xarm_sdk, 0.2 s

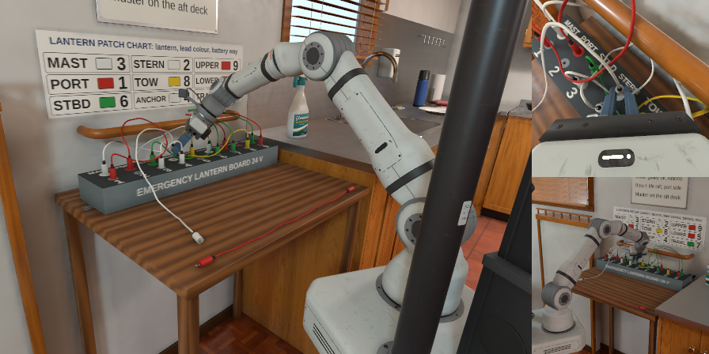R 674 397 101, 11 62 -77, 98 -18 0, 13. Base. Camera -376 521 392, 87 -35 -33, -35 -93 6
arm.set_servo_cartesian([674.2, 397.3, 101.0, -179.9, -39.4, 79.8])
arm.set_gripper_position(104)
base.move(0.0, 0.0, 0.0)

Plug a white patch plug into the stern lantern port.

arm.set_servo_cartesian([668.6, 397.2, 100.7, -179.8, -39.4, 79.7])
arm.set_gripper_position(50)
base.move(0.2, 0.0, 0.0)
